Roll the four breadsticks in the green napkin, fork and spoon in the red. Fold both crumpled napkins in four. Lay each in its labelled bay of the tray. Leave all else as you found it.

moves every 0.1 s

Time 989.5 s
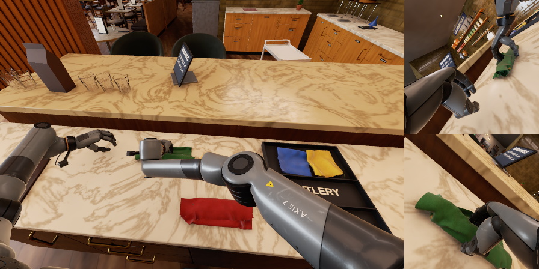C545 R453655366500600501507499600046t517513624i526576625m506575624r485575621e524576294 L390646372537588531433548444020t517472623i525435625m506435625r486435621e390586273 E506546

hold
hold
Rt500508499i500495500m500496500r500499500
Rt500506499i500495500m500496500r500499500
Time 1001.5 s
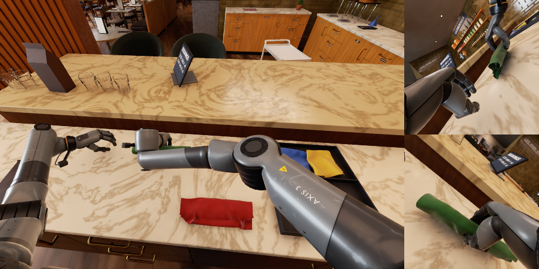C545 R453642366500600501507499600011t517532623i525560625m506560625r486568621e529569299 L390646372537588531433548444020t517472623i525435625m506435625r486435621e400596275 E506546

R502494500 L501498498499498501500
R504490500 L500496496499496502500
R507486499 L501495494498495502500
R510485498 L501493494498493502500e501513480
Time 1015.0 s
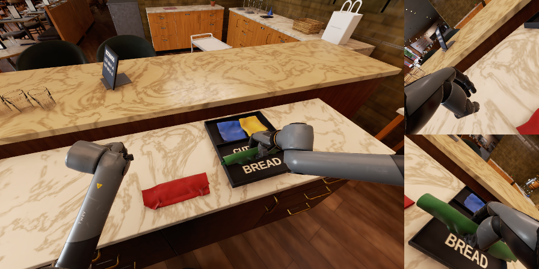C545 R554625351500600501471499596011t517532622i525560625m506559625r486568621e620542269 L425628336499600503528503404020t517472623i525435625m506435625r486435621e422620232 E506546

R523503499
R523504499500499500500
R522505499
R520506499
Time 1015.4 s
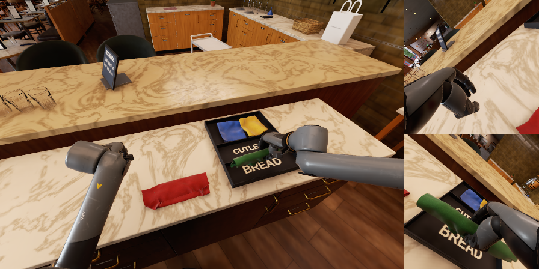C545 R564627350500600501471499596011t517532622i525560625m506559625r486568621e622541264 L425628336499600503528503404020t517472623i525435625m506435625r486435621e422620232 E506546

R517506498
R515506498
R512507498
R510508498
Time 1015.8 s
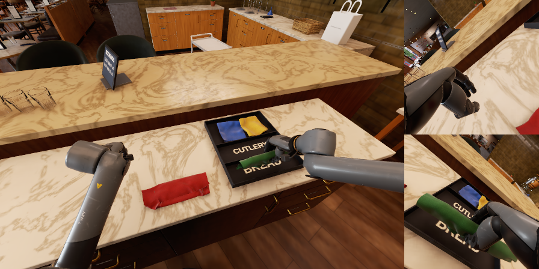C545 R570630350500600501471499596011t517532622i525560625m506559625r486568621e623541261 L425628336499600503528503404020t517472623i525435625m506435625r486435621e422620232 E506546

R508509497
R506510497
R504511498
R504513498
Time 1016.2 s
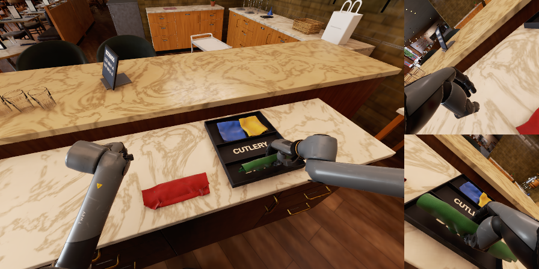C545 R572635349500600501471499596011t517532622i525560625m506559625r486568621e624543260 L425628336499600503528503404020t517472623i525435625m506435625r486435621e422620232 E506546

R503514498
R502514497
R501512499
R501510500
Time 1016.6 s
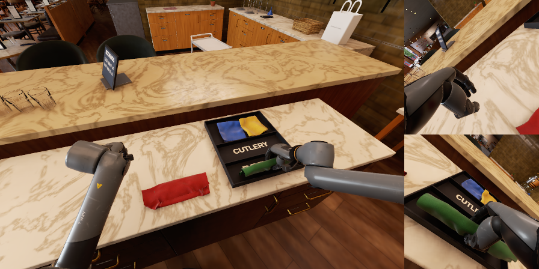C545 R573641348500600501471499596011t517532622i525560625m506559625r486568621e624547261 L425628336499600503528503404020t517472623i525435625m506435625r486435621e422620232 E506546

R500508500
R499507501e499502504
R499506501
R499505502
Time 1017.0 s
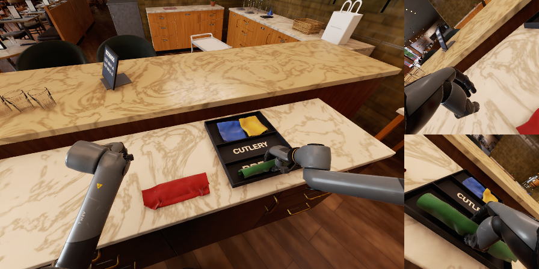C545 R573644349500600501471499596011t517532622i525560625m506559625r486568621e623549262 L425628336499600503528503404020t517472623i525435625m506435625r486435621e422620232 E506546

R500503502
R500502502
hold
R499500500
hold
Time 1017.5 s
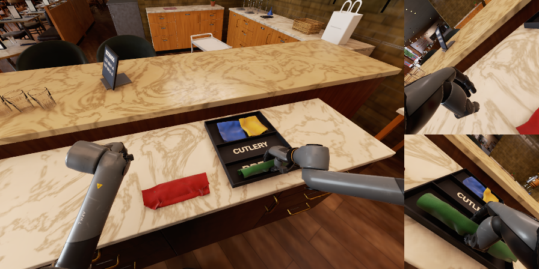C545 R573645349500600501471499596011t517532622i525560625m506559625r486568621e623550263 L425628336499600503528503404020t517472623i525435625m506435625r486435621e422620232 E506546

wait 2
R500500501
R500500503
R499501505
R498502506
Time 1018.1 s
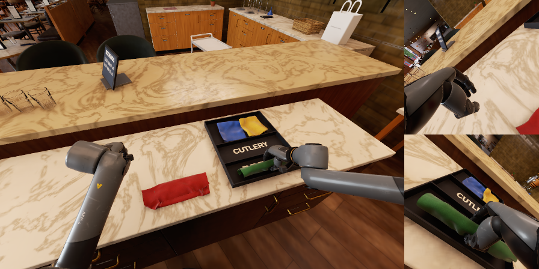C545 R573645350500600501471499596011t517532622i525560625m506559625r486568621e623550264 L425628336499600503528503404020t517472623i525435625m506435625r486435621e422620232 E506546

R498502506
R497502507
R498502507
R498502507
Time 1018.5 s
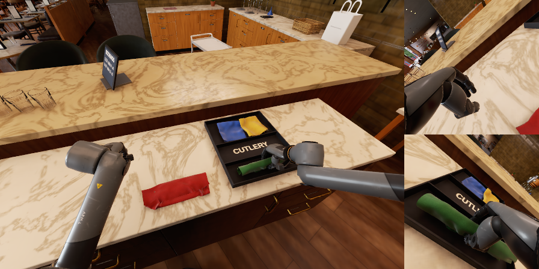C545 R572646353500600501471499596011t517532622i525560625m506559625r486568621e621551266 L425628336499600503528503404020t517472623i525435625m506435625r486435621e422620232 E506546

R497503507
R498503508501500500500
R498503508
R498503508
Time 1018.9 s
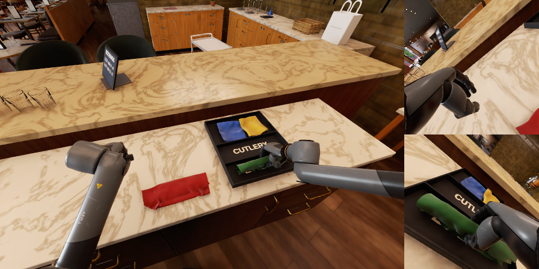C545 R571648357500600501471499596011t517532622i525560625m506559625r486568621e620553269 L425628336499600503528503404020t517472623i525435625m506435625r486435621e422620232 E506546

R498503506
R498504504
R499504502
R500504501
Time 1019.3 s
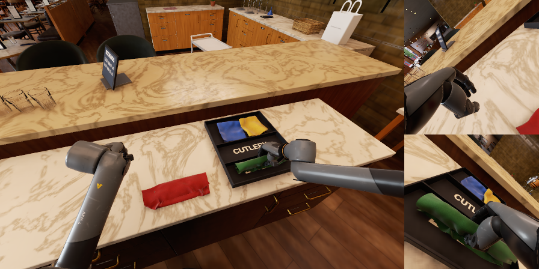C545 R570649359500600501471499596011t517532622i525560625m506559625r486568621e619555271 L425628336499600503528503404020t517472623i525435625m506435625r486435621e422620232 E506546

R500504499
R500505499
R500505498
R501504498
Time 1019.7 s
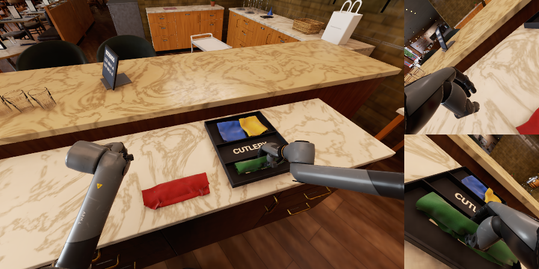C545 R570651359500600502471498596011t517533622i525560624m506559624r486568621e619556271 L425628336499600503528503404020t517472623i525435625m506435625r486435621e422620232 E506546

R501505498
R501504499
hold
Rr500499500
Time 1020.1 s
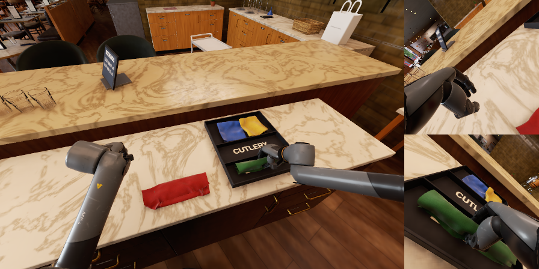C545 R570652358500600502471498596010t517533622i525559624m506559624r486567621e619557270 L425628336499600503528503404020t517472623i525435625m506435625r486435621e422620232 E506546

hold
hold
hold
hold
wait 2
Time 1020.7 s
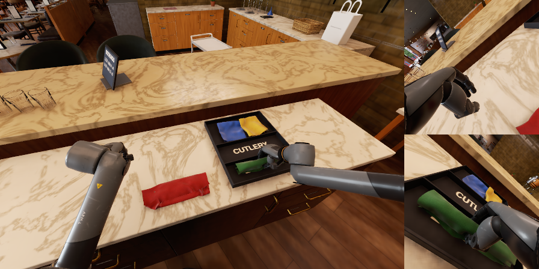C545 R570652358500600502471498596010t517533622i525559624m506559624r486566621e619557270 L425628336499600503528503404020t517472623i525435625m506435625r486435621e422620232 E506546

hold
hold
hold
hold
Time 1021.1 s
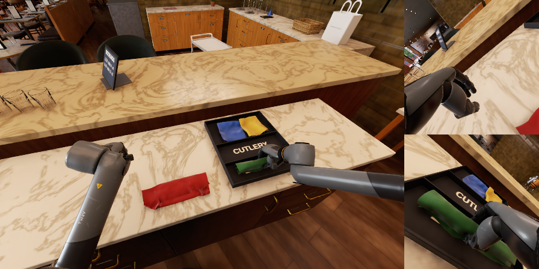C545 R570652358500600502471498596010t517533622i525559624m506559624r486566621e619557270 L425628336499600503528503404020t517472623i525435625m506435625r486435621e422620232 E506546

hold
hold
hold
hold
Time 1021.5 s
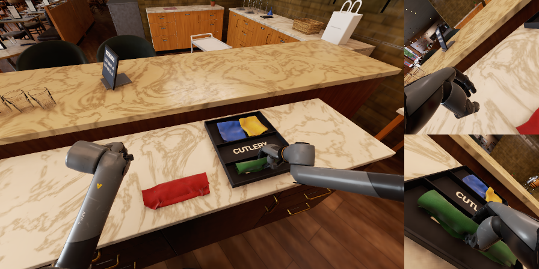C545 R570652358500600502471498596010t517533622i525559624m506559624r486566621e619557270 L425628336499600503528503404020t517472623i525435625m506435625r486435621e422620232 E506546

hold
hold
Rt501504499i500498499m500499499r500501500
R500501499t500496500i501506500m500507500r500505500
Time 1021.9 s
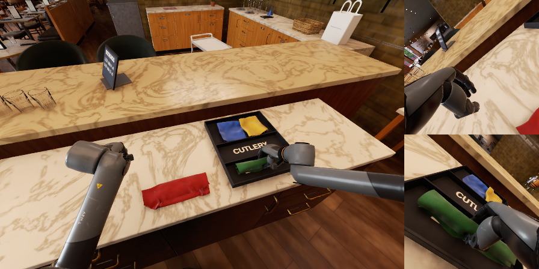C545 R570652358500600502471498596010t517533622i525560624m506559624r486566621e619557270 L425628336499600503528503404020t517472623i525435625m506435625r486435621e422620232 E506546

Rt500487501i501514500m500513500r499509501
Rt500484502i502516501m500516501r499506500
Rt500487501m500511500r499508500
Rm500514501r499507500
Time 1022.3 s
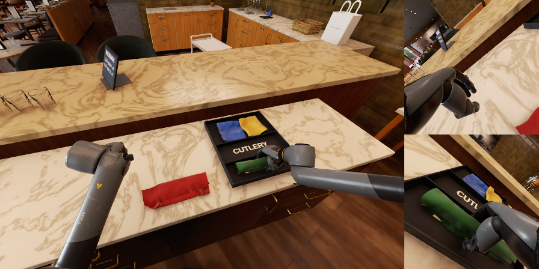C545 R570653357500600502471498596036t517519624i526575625m506568624r485574621e619557270 L425628336499600503528503404020t517472623i525435625m506435625r486435621e422620233 E506546

Rm500515501r500504500
Rm500515501r500503500
R498499505m500514501 L499501501
Rm500513501r500499500
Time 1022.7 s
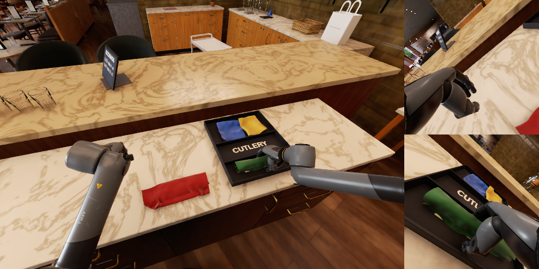C545 R571653357500600502471498596043t517517623i526576625m506575624r485578621e619557270 L425628336499600503528503404020t517472623i525435625m506435625r486435621e422620232 E506546

R498499504
R499499503499499500500m500510501
R499499502
R499499502
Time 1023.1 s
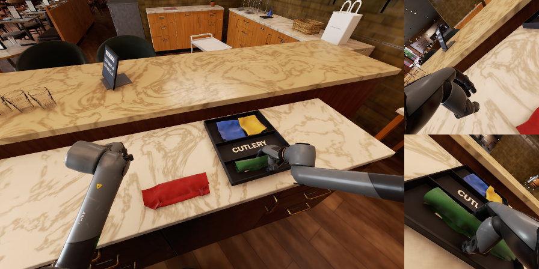C545 R571652357500600501471499596044t517517623i526577625m506579624r485577621e619557270 L425628336499600503528503404020t517472623i525435625m506435625r486435621e422620232 E506546

R499499501m500508501
R499499501 L500500501
R499499501m500506501
R499499501t499498501
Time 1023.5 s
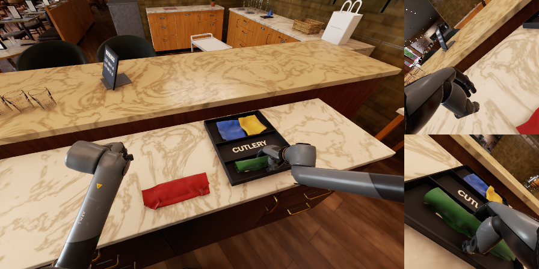C545 R571652357500600501471499596044t517518623i526577625m506580625r485577621e619556270 L425628336499600503528503404020t517472623i525435625m506435625r486435621e422620232 E506546

R499499500m500504501
R500499500t499497500m500503500
R500499500m500502500
R500499499m500501500
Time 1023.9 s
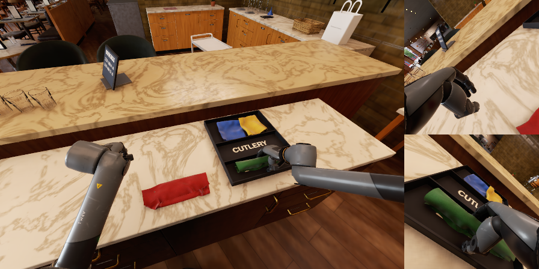C545 R571652356500600501470499596046t516516624i526577625m506581625r485577621e620556269 L425628336499600503528503404020t517472623i525435625m506435625r486435621e422620232 E506546

Rt500498500m500500499
Rm500499500
Rt501498500m500498500
Rm500497500
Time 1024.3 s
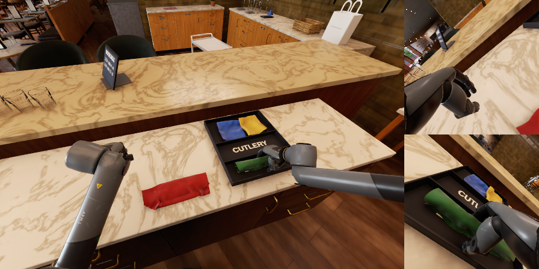C545 R571652356500600501470499595046t516516624i526577625m506581625r485577621e620556269 L425628336499600503528503404020t517472623i525435625m506435625r486435621e422620232 E506546

Rm500497500
hold
hold
R500499499
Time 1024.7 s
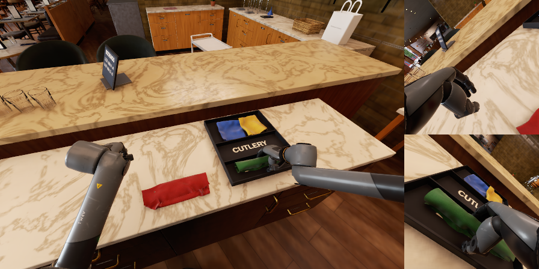C545 R571652356500600501470499595044t517517624i526577625m506578625r485577621e620556269 L425628336499600503528503404020t517472623i525435625m506435625r486435621e422620232 E506546

hold
R501498499
R501496499
R500494499
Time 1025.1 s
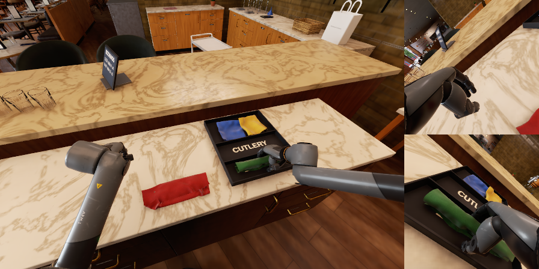C545 R571651356500600501470499595044t517517624i526577625m506578625r485577621e620555269 L425628336499600503528503404020t517472623i525435625m506435625r486435621e422620232 E506546

R500494500
R500493501t500498500
R500492501t500501500
R500492500
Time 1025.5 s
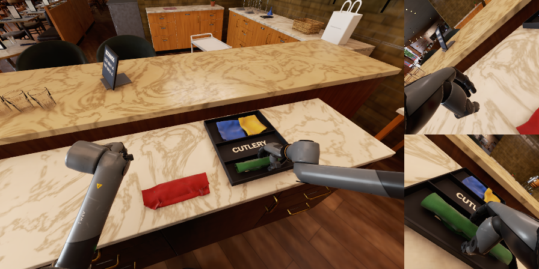C545 R571648356500600501470499595045t517515624i526577625m506578625r485577621e620553269 L425628336499600503528503404020t517472623i525435625m506435625r486435621e422620232 E506546

R500491501
R500490501
R499489501
R499489501
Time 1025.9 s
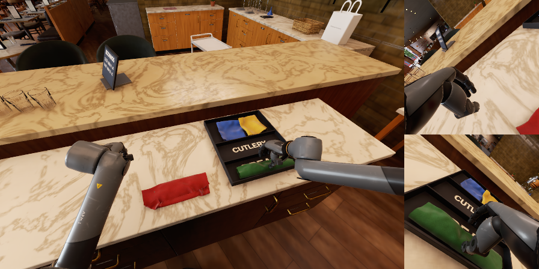C545 R570643357499600501470499595045t517516624i526577625m506578625r485577621e621550268 L425628336499600503528503404020t517472623i525435625m506435625r486435621e422620232 E506546

R500489501e500489500
R500491501
R499494501
R500497500
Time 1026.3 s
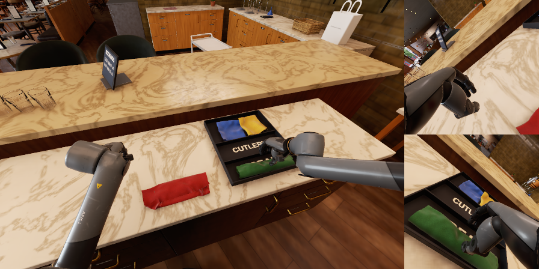C545 R570640357500600501470499595045t517516624i526577625m506578625r485577621e621547268 L425628336499600503528503404020t517472623i525435625m506435625r486435621e422620232 E506546

hold
R500500500
hold
Rt500498500i500503500m500502500r500503500 Lt500503500i500497500m500497500r500497500
R498498500t500492500i501509500m500508500r499508500 Lt500508500i501491500m500491500r499491500
R496496499t500488500i501513500m500512500r499512500 L501501499t500514500i501486500m500486500r499486500
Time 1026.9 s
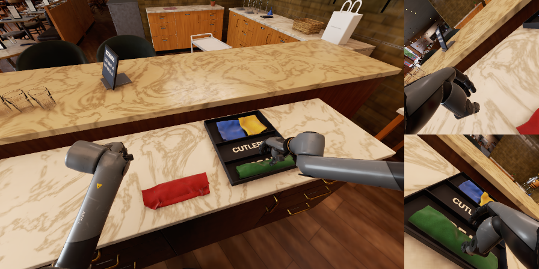C545 R570639357500600501470499595050t517514624i527580625m506580625r484580621e620547268 L425628336499600503528503404027t517475623i525432625m506432625r485431621e422620232 E506546

R493494498r499510500 L501502498500499500500t500517500i502483500m500485500r499485500
R491493498 L502502497t500517500i502483500m500484500r498483500
R487492497 L503502496499499500500t500512500i501489500m500488500
R484492497 L503503496m500493500
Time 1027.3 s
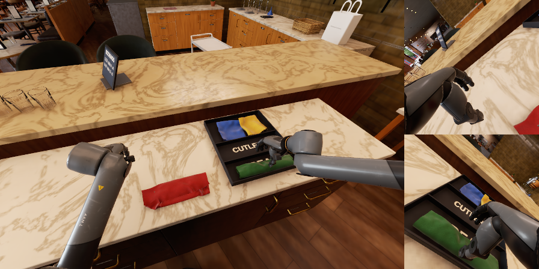C545 R566637356499600501470499595069t517504624i527590625m506590625r484590621e620546268 L426629335499600502529502404065t517494624i527412625m506412625r484412621e423620231 E506546

R481494496t500499500 L503504496r500498500
R479496496 L504504495500499499500
R477498495 L505505494
R475499494 L506506493
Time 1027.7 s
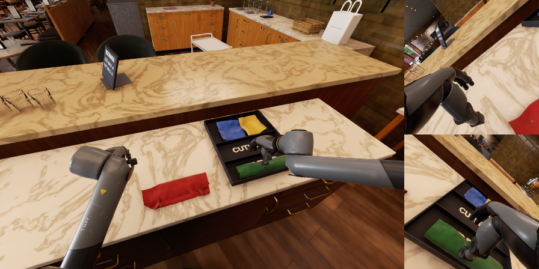C545 R557635354500600501470499595070t517503624i527590625m506590625r484590621e619547270 L428630333500600502530502405070t516497624i527411625m506410625r484410621e424620228 E506546

R469500493 L507507492
R464500492e491507515 L508508491
R461500491e489508517 L510509491
R459501490501500500500e488511517 L510510490
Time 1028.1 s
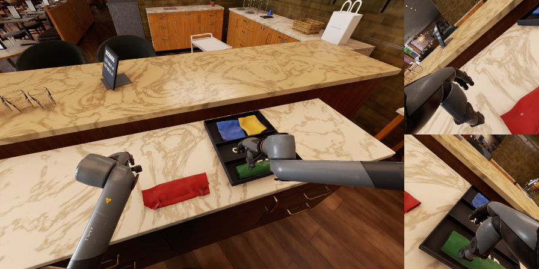C545 R543635351500600501470499595070t517503624i527590625m506590625r484590621e616551276 L431634329500600502530502405070t516497624i527411625m506410625r484410621e426620223 E506546

R458502490 L511511489
R459501491 L511511489
R463501491 L510510490
R467501491 L509510491
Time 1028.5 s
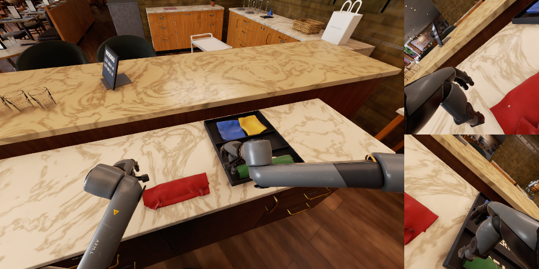C545 R527636347500600501470499596070t517503624i527590625m506590625r484590621e609557284 L436638325500600502530502405070t517497624i527411625m506410625r484410621e429619217 E506546

R472502493e484508515 L508509492
R476503494e486506513 L507508493
R478504494 L507508494
R479506494 L506508494
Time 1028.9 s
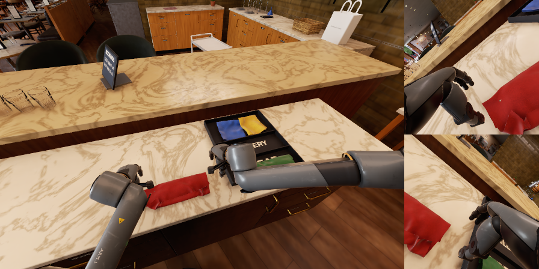C545 R514637343500600501470499596070t517503624i527590625m506590625r484590621e603560289 L439642322500600502530502405070t516497624i527411625m506410625r484410621e430618213 E506546

R481508495 L506508493
R482510495 L505508494
R484511495 L505507495
R485511496 L505507495
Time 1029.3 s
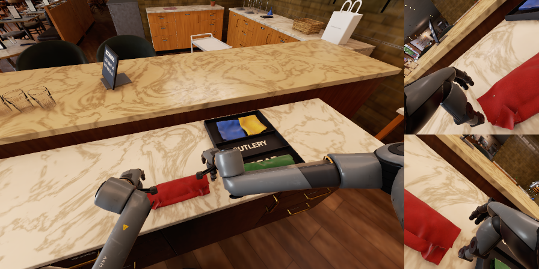C545 R506641341500600501470499596070t517503624i527590625m506590625r484590621e597565293 L442645319500600502530502405070t516497624i527411625m506410625r484410621e431617209 E506546

R488511497 L504507495
R491511497e491506504 L503506496
R494509498 L503504497
R496506499 L502503498
